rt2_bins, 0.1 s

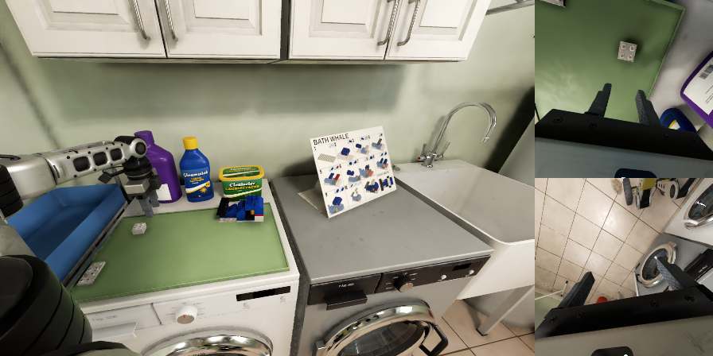R 278 -292 1087, 0 0 -100, 0 100 0, 110. L 305 654 940, 0 0 -100, 71 71 0, 44. Base. Head 36 29. Camera 114 54 1330, 71 52 -48, 59 -81 0

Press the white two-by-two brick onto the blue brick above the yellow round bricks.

0 128 128 128 128 128 128 0 118 136 125 127 128 130 154 128 128 128 128 128
